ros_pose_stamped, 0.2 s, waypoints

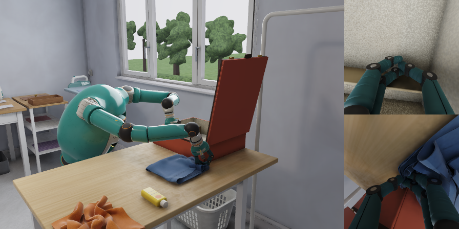R 733 -213 24, 24 42 -87, -86 -32 -39, 0, tips 0 -5 144, 12 13 145, -12 8 148. L 479 66 29, 19 -9 -98, -46 -89 -1, 0, tips 0 1 141, 12 -6 146, -12 7 140. Base. Camera 951 -1545 624, -28 93 -25, 96 28 -1
right_pose: {position: {x: 0.7327, y: -0.2129, z: 0.0243}, orientation: {x: -0.811, y: 0.529, z: 0.013, w: 0.250}}
right_gripper: {position: 0.0000}
right_thumb: {thumb_x: 0.0000, thumb_y: -0.0047, thumb_z: 0.1441}
right_index: {index_x: 0.0115, index_y: 0.0125, index_z: 0.1450}
right_middle: {middle_x: -0.0115, middle_y: 0.0080, middle_z: 0.1477}
left_pose: {position: {x: 0.4794, y: 0.0660, z: 0.0294}, orientation: {x: 0.966, y: -0.238, z: 0.101, w: 0.020}}
left_gripper: {position: 0.0000}
left_thumb: {thumb_x: 0.0000, thumb_y: 0.0009, thumb_z: 0.1409}
left_index: {index_x: 0.0115, index_y: -0.0060, index_z: 0.1460}
left_middle: {middle_x: -0.0115, middle_y: 0.0075, middle_z: 0.1396}
base: {forward: 0.0000, left: 0.0000, turn_left: 0.000}

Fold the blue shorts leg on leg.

right_pose: {position: {x: 0.7380, y: -0.2121, z: 0.0226}, orientation: {x: -0.830, y: 0.484, z: 0.005, w: 0.277}}
right_thumb: {thumb_x: 0.0000, thumb_y: 0.0206, thumb_z: 0.1277}
right_index: {index_x: 0.0115, index_y: -0.0061, index_z: 0.1367}
right_middle: {middle_x: -0.0115, middle_y: -0.0168, middle_z: 0.1337}
left_pose: {position: {x: 0.4795, y: 0.0660, z: 0.0291}, orientation: {x: 0.966, y: -0.237, z: 0.102, w: 0.020}}
left_gripper: {position: 0.0006}
left_thumb: {thumb_x: 0.0000, thumb_y: 0.0058, thumb_z: 0.1437}
left_index: {index_x: 0.0115, index_y: -0.0050, index_z: 0.1460}
left_middle: {middle_x: -0.0115, middle_y: -0.0057, middle_z: 0.1466}
